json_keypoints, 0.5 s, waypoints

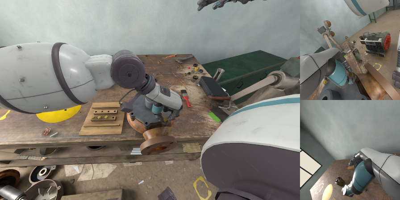R 547 -679 507, 31 87 -38, 94 -34 -2, 84, tips 21 6 153, 30 110 155, 6 110 155. L 336 -238 200, -1 -4 -100, 59 80 -4, 6, tips 21 -39 153, 24 -75 155, 9 -56 78. Base. Head -38 48. Camera 202 -49 557, 52 -42 -74, -62 -78 0
{"right": {"points": [509.5, -783.7, 552.8, 497.8, -661.4, 508.0, 595.4, -696.9, 506.1], "thumb": [21.0, 5.8, 153.2], "index": [30.2, 109.9, 155.0], "middle": [5.7, 110.2, 154.8]}, "left": {"points": [336.8, -233.5, 319.7, 343.4, -227.9, 199.4, 328.1, -248.8, 200.3], "thumb": [21.0, -39.2, 153.2], "index": [23.8, -74.9, 155.4], "middle": [8.8, -56.2, 78.3]}, "base": [0.0, 0.0, 0.000], "head": [-0.670, 0.837]}

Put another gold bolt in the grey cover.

{"right": {"points": [509.5, -783.7, 552.8, 498.0, -661.4, 508.0, 595.3, -696.9, 506.1], "thumb": [20.6, 5.7, 153.2], "index": [30.2, 110.1, 154.9], "middle": [5.5, 110.9, 154.8]}, "left": {"points": [336.8, -233.4, 319.7, 345.8, -224.7, 199.1, 325.8, -251.9, 200.4], "thumb": [21.0, -34.0, 153.2], "index": [22.6, -81.3, 154.4], "middle": [8.8, -55.2, 86.1]}, "base": [0.1, 0.0, 0.000]}
